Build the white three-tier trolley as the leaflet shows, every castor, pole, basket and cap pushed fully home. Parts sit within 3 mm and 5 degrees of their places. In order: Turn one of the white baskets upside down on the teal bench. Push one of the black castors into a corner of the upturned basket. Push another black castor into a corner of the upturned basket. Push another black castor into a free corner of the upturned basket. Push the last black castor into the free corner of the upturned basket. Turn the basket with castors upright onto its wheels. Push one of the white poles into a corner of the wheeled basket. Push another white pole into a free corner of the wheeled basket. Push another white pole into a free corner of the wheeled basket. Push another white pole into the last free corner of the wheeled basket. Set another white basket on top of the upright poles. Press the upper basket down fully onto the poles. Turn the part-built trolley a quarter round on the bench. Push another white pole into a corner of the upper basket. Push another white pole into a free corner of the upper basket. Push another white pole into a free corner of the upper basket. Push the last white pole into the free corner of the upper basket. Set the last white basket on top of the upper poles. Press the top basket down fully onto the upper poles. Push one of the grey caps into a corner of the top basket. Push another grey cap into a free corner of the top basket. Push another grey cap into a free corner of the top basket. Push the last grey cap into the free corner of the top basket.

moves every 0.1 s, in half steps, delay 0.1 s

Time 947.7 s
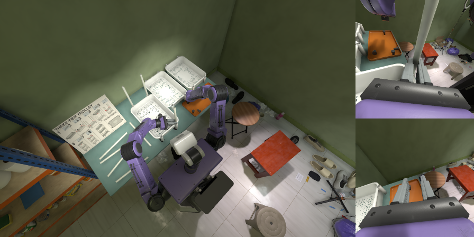C564 R562768446581534548551500414031e550683380 L491774378592531523524501403013e434700304

L498504499
L497494498
L496484499
hold
L498484499
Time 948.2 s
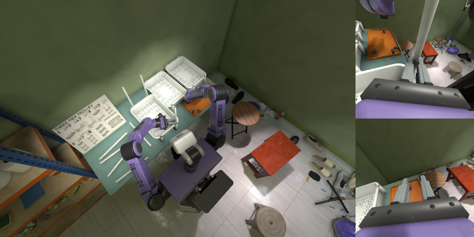C564 R562769447581534548551500414031e550683380 L490773378592534522523500403013e435699304

hold
hold
hold
hold
L500504500
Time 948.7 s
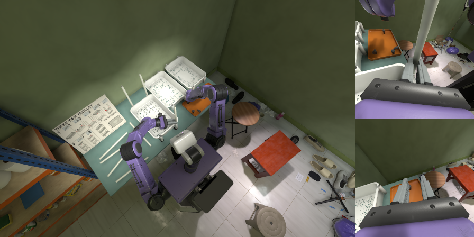C564 R562768447581534548551500414031e550683380 L490772378592534522523500403013e435698303

L500510500
L500514500
L500516500
hold
hold
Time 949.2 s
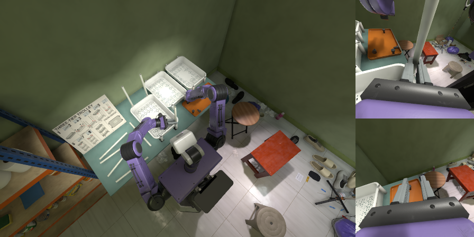C564 R562768447581534548551500414031e550683380 L490774378591534522523500403013e435699304

L498504499
hold
hold
L500502500
hold
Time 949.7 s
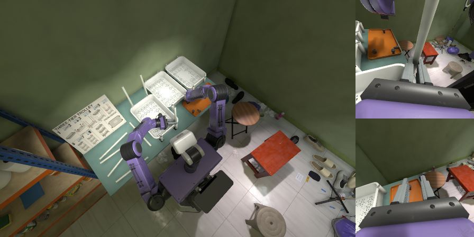C564 R562768447581534548551500414031e550683380 L490774378592533522523500403013e435699304

L500500500
hold
hold
L501500498500500500518
L500500500
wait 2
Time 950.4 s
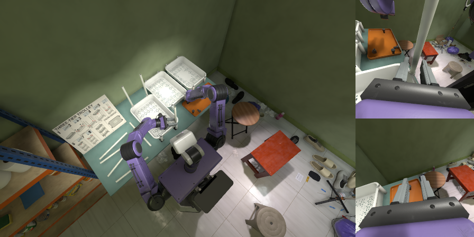C564 R562768447581534548551500414031e550683380 L490774378592534522523500403031e435699304

hold
L498502499
hold
L497500498
L490498498
L469492493
L448486488
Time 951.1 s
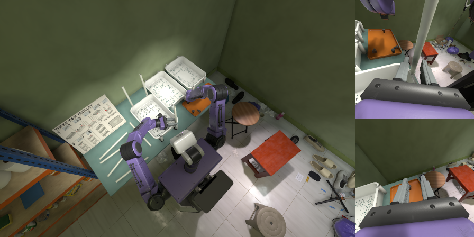C564 R562768447581534548551500414031e550683380 L490774378592534522523500403031e434699304

L436482484
L436482484
L455488488
hold
L490498498
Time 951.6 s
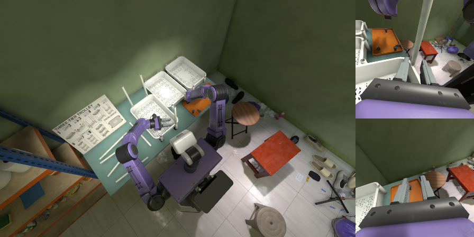C564 R562768447581534548551500414031e550683380 L480771376592534522523500403031e430698300

hold
hold
hold
L498494499500502503505
L494486498501504508500
